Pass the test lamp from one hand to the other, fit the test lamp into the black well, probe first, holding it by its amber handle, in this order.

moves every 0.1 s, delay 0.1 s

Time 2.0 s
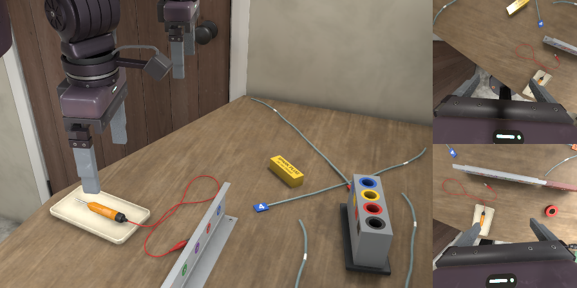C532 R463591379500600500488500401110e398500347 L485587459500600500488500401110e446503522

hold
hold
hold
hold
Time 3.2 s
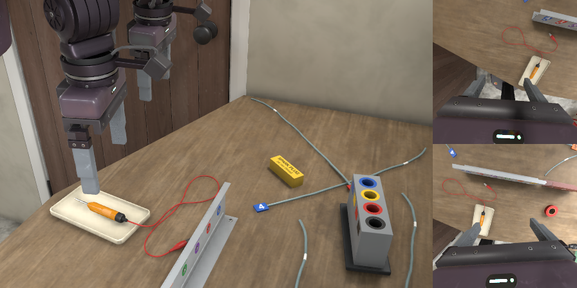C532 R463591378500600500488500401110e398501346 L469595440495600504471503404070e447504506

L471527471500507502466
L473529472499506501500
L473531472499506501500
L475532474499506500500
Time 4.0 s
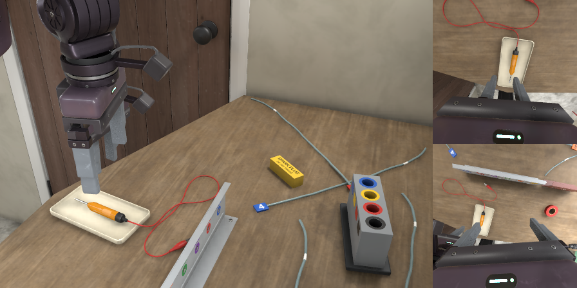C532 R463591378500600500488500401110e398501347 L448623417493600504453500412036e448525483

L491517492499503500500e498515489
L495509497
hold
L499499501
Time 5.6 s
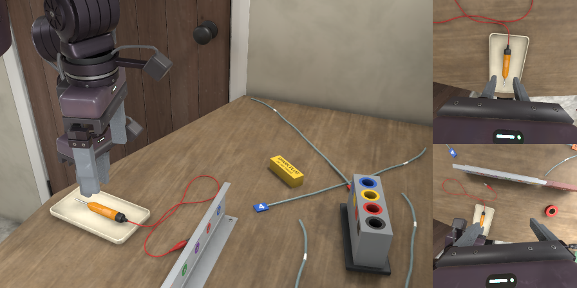C532 R463591378500600500488500401110e398501347 L445633414493600504451500413036e448533480

L498526501e502530498
L498522502
L498516502
L498507501
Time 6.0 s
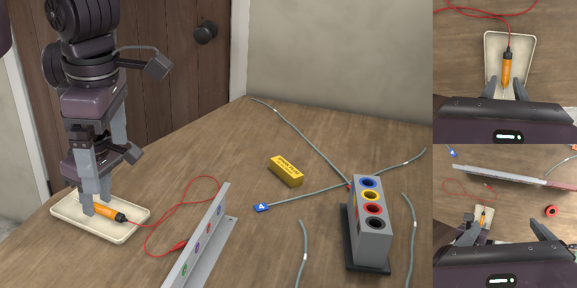C532 R463591378500600500488500401110e398501347 L445643415493600504451500413036e448542479

hold
hold
hold
R499500501500500500460 L500500502500500500464
R499499501500500500460
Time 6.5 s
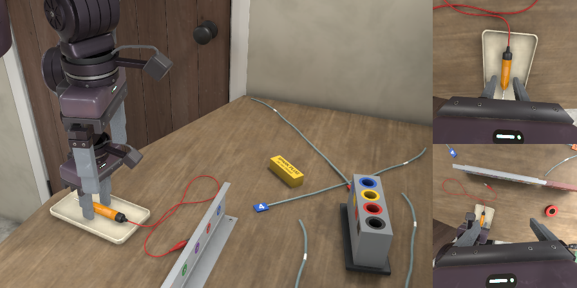C532 R463591378500600500488500401110e398501347 L444643415493600504451500413036e448543479

R499499501500500500460 L499499501
R499499501500500500460
R499499501500500500460
R499499501500500500464
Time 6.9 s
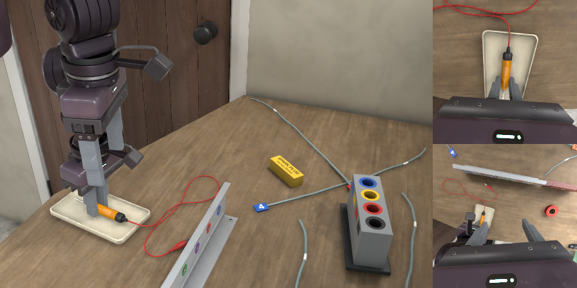C532 R463591378500600501488501401070e398501347 L444643415493600504451500413017e448543479

hold
hold
hold
hold
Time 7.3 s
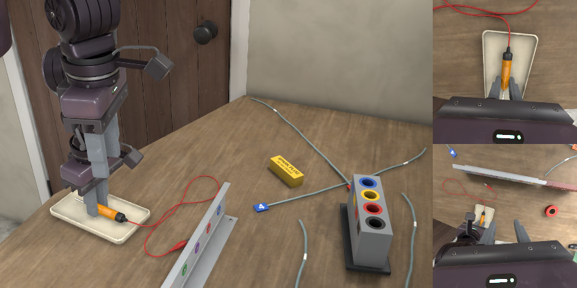C532 R463591378500600501488501401040e398501347 L444643415493600504451500413017e448543479

R499499502500500499500 L499498501
R499499503503501497500 L499489502
R500499505508501494500 L500479502
R500499506511502492500 L504469503499501500500
R500499508513502490500 L506464504498502500500
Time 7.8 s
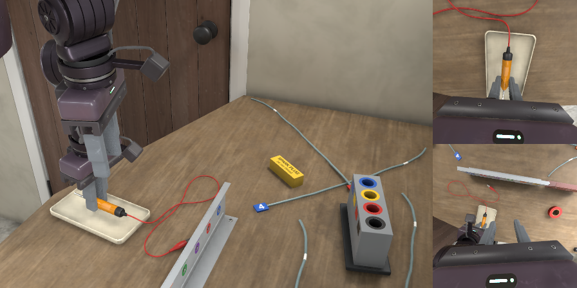C532 R463591379506599509487509401040e392506341 L445637415493600504451500413017e449538482

R501499511515502490500 L510464505495506500500e506476518
R501499513515502489500 L512467506492510500500e508478526
R500498514515503489500 L513473506490511500500
R499498514515503490500 L512479506490511500500
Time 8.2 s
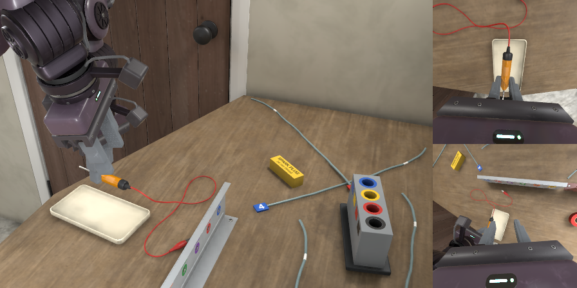C532 R464591385524591532487536408040e379519331 L451621417493600493440491421017e453530493

R499498515515502489500 L512481505490511499500
R498498515516502489500 L513481505490511499500
R497497516516503490500 L512482505490512499500
R497497517516503490500 L512482506489512499500
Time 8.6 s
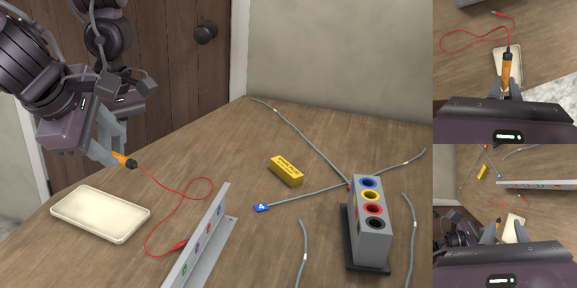C532 R464591390538578549491556418040e366537327 L456614418493598481428481433017e455527505

R497497518515503489500 L513482507489511499500
R497497519515503489500 L513483507490511498500
R498497520516503490500 L513482506490511498500
R499498521516503490500e481524508 L512482505490510498500e499497521
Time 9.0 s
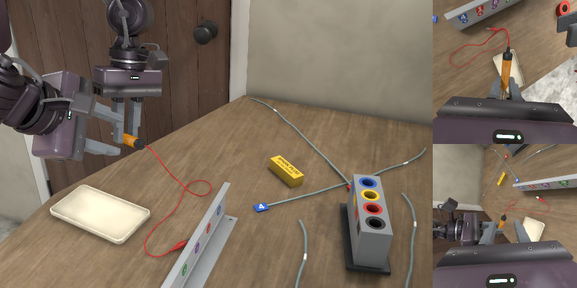C532 R463589398551558564498575434040e355556330 L462606421490594467417474450017e455525518

R501499521514503490500 L510483504490510498500e498497519
R503500520513503491500 L507485504492509499500e498497515
R503499517511502493500 L506487503494506499500
R503499513508501495500 L504491503495504499500
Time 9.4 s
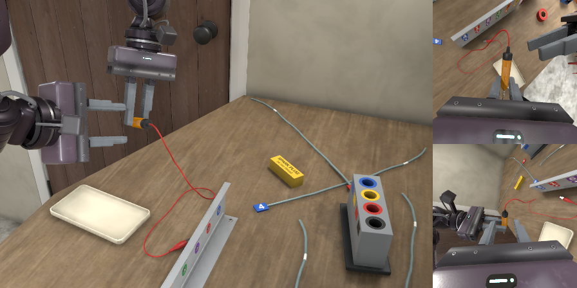C532 R465589406561535571507587451040e350562333 L466599422487589457411470466017e454524525

R501499507 L501495502
hold
R498499501
hold
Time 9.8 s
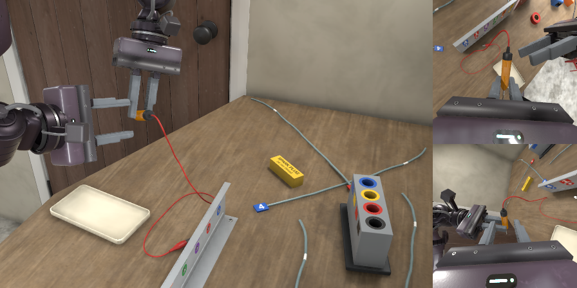C532 R465589409562530572509589455040e350563333 L467598423486588454410470469017e454524526

L499499501
hold
R498499502
R497498502
hold
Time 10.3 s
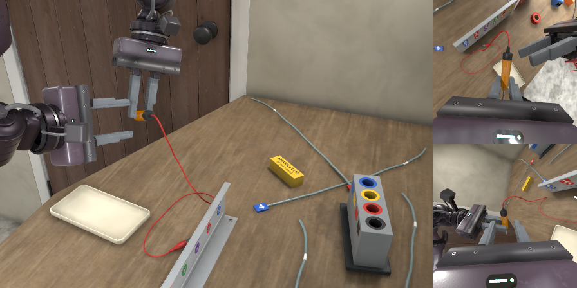C532 R465589409562530572509589455040e350563333 L467597423486588454410470469017e454524526

hold
hold
R505502508
R511505514
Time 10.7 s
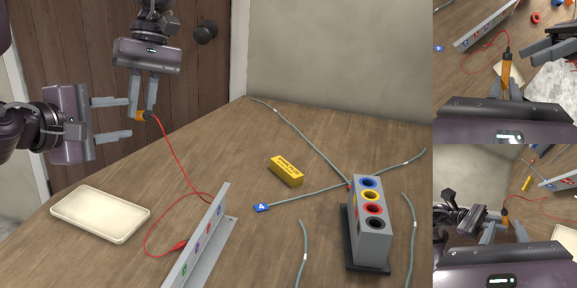C532 R466590410562530572509589456040e352562332 L467597423486588454410470469017e454524526

R513506514e527489492
R512506513e521508499
R510505513e516519503
R507503512
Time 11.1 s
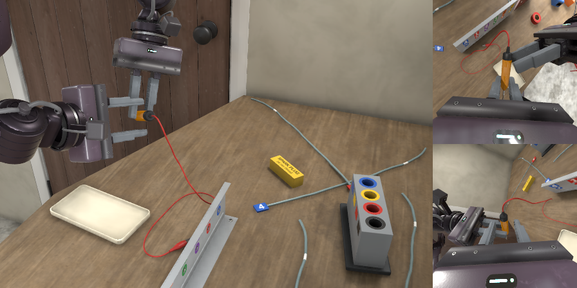C532 R472592415562530572509589456040e361562331 L467598423486588454410470469017e454524526

R504502508
hold
R498499502
hold
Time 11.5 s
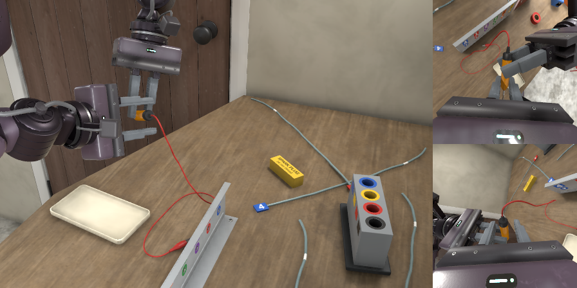C532 R473593418562530572509589455040e363566332 L467597423486588454410470469017e454524526

R499499501500500500460
hold
hold
hold
